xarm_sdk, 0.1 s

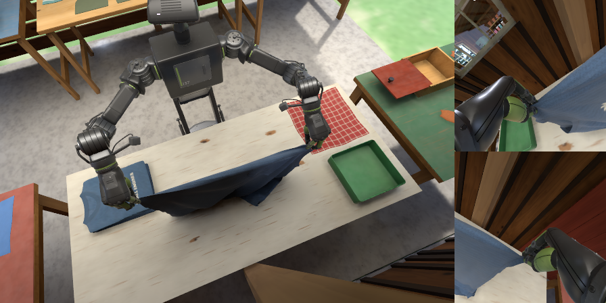R 613 -349 434, 18 0 -98, 98 -2 18, 0, tips 16 41 124, 25 49 125, 6 45 123, -10 41 60, -21 41 55. L 618 305 347, 17 0 -99, -99 0 -17, 0, tips 15 -36 125, 25 -49 125, 6 -51 125, -10 -43 56, -22 -42 51. Base. Camera 886 -105 1138, -42 12 -90, 36 93 -4
right.set_servo_cartesian([613.1, -348.7, 433.9, 169.6, -0.3, 89.0])
right.set_gripper_position(0)
right.move_thumb(16.5, 41.2, 124.4)
right.move_index(24.8, 49.2, 125.4)
right.move_middle(5.7, 44.7, 123.4)
right.move_ring(-9.7, 41.0, 59.8)
right.move_little(-21.2, 40.5, 54.5)
left.set_servo_cartesian([618.0, 305.1, 346.7, -170.5, -0.1, -90.0])
left.set_gripper_position(0)
left.move_thumb(15.0, -35.6, 125.2)
left.move_index(24.8, -49.1, 125.4)
left.move_middle(5.9, -50.7, 125.1)
left.move_ring(-10.5, -42.6, 55.9)
left.move_little(-21.9, -41.9, 51.1)
base.move(0.0, 0.0, 0.0)

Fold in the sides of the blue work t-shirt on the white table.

right.set_servo_cartesian([633.0, -346.5, 455.4, 163.8, -0.2, 89.0])
right.move_thumb(20.6, 78.8, 101.9)
right.move_index(16.5, 27.8, 114.6)
right.move_middle(3.8, 30.4, 113.2)
right.move_ring(-9.7, 42.0, 56.8)
right.move_little(-20.5, 41.0, 53.3)
left.set_servo_cartesian([637.5, 307.5, 369.1, -165.6, 0.3, -90.0])
left.move_thumb(20.1, -77.2, 103.3)
left.move_index(16.8, -29.0, 115.3)
left.move_middle(4.4, -33.1, 113.9)
left.move_ring(-10.6, -42.3, 56.0)
left.move_little(-21.5, -41.9, 51.0)
